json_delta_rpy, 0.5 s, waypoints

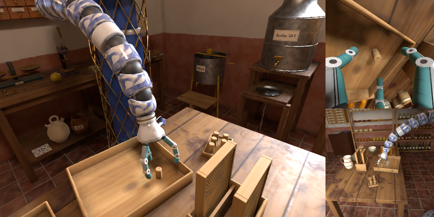R 808 255 73, 27 17 -95, 80 51 32, 108, tips 0 -63 147, 53 31 148, -53 31 148. Camera 1280 285 539, -88 -1 -48, 2 100 -5

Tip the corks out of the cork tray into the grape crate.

{"arm": {"position": {"x": -48.3, "y": 81.1, "z": 40.0}, "rotation": {"roll": 2.6, "pitch": -2.7, "yaw": 7.7}, "grip": 0.99, "thumb": {"thumb_x": 0.0, "thumb_y": -15.9, "thumb_z": -1.1}, "index": {"index_x": 13.5, "index_y": 7.7, "index_z": -1.0}, "middle": {"middle_x": -14.2, "middle_y": 7.8, "middle_z": -1.5}}}
